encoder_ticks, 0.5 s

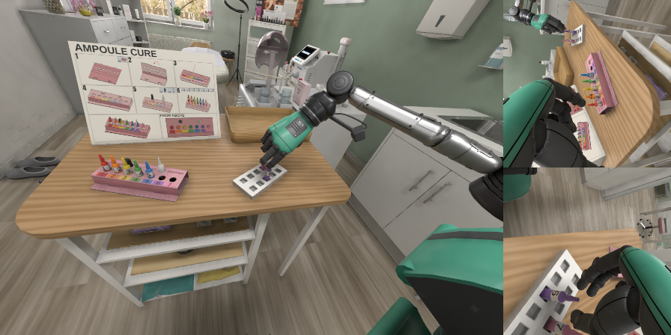R joints 86 87 -63 110 122 -75 -98, 475 -310 915, 44 4 -89, -33 94 -12, 24, tips 15 27 125, 24 67 126, 6 66 126, -10 40 66, -22 39 60. L joints 126 80 -96 95 136 -73 -108, 540 314 1008, 60 -20 -78, 32 95 0, 61, tips 15 5 124, 15 -99 126, 6 -44 74, -10 -40 66, -21 -39 60. Torso joints 152. Base. Head -30 28. Camera 188 -45 1199, 63 -44 -65, -48 -87 12
3031,3036,1328,3300,3441,1193,931,24,15,27,125,24,67,126,6,66,126,-10,40,66,-22,39,60,3479,2962,954,3132,3599,1220,821,61,15,5,124,15,-99,126,6,-44,74,-10,-40,66,-21,-39,60,152,0,0,2048,1709,2367

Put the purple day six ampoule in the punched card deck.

2985,3044,1301,3306,3429,1250,891,25,15,27,125,24,67,126,6,66,126,-10,40,65,-22,39,60,3479,2962,954,3132,3599,1220,821,61,15,6,124,15,-99,125,6,-44,74,-10,-40,66,-21,-39,60,152,0,0,2048,1710,2367
